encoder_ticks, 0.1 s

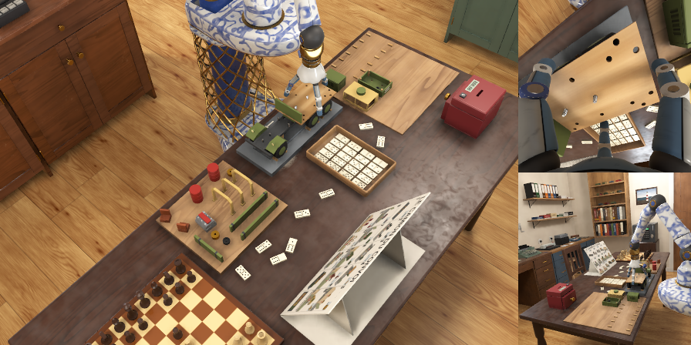R joints 23 29 -3 121 3 30 -57, 411 -170 94, 0 -1 -100, 88 48 0, 142, tips 0 -83 147, 70 40 147, -71 41 147. Torso joints 529. Base. Camera 1174 -1209 1398, -42 42 -80, 76 65 -6
2311,2377,2013,3424,2077,2388,1402,142,0,-83,147,70,40,147,-71,41,147,529,0,0,2048

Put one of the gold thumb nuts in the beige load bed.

2310,2360,2012,3424,2075,2404,1404,142,0,-83,147,71,41,147,-70,40,147,529,0,0,2048
